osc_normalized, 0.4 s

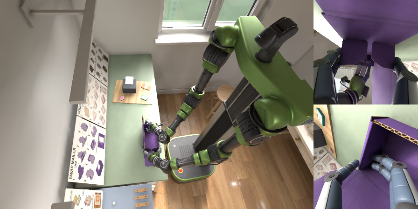R 471 -151 56, 33 -54 -77, -25 74 -63, 28, tips 0 -23 146, 12 22 147, -12 21 146. L 460 24 42, -7 -81 -58, 100 -8 -1, 118, tips 0 74 145, 12 -61 149, -12 -61 149. Base. Camera 591 453 1387, -15 -51 -85, -98 18 6

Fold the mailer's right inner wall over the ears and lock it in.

[-0.015, -0.008, -0.009, -0.099, 0.118, 0.130, 0.79, 0.000, 0.000, 0.000, 0.000, -0.006, 0.003, 0.000, 0.000, 0.000, 0.000, 0.000, 0.000, 0.000, 0.000, 0.000, -0.63, 0.000, 0.000, 0.000, 0.000, 0.000, 0.000, 0.000, 0.000, 0.000, 0.000, 0.000, 0.000]
